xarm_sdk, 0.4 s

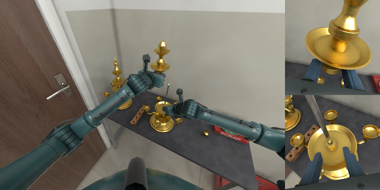R 537 -174 188, 69 16 -71, 23 -97 1, 42. L 593 -109 385, 81 -52 -28, -54 -84 0, 36. Base. Camera 115 -4 663, 76 -3 -65, -4 -100 0
right.set_servo_cartesian([536.9, -173.5, 188.1, 179.2, -44.6, 13.9])
right.set_gripper_position(324)
left.set_servo_cartesian([593.4, -108.9, 385.2, 180.0, -73.7, -32.7])
left.set_gripper_position(282)
base.move(0.0, 0.0, 0.0)

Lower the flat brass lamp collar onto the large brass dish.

right.set_servo_cartesian([496.8, -221.0, 204.0, 176.0, -37.9, 23.3])
left.set_servo_cartesian([574.9, -159.7, 372.9, 180.0, -74.1, -36.9])
left.set_gripper_position(203)
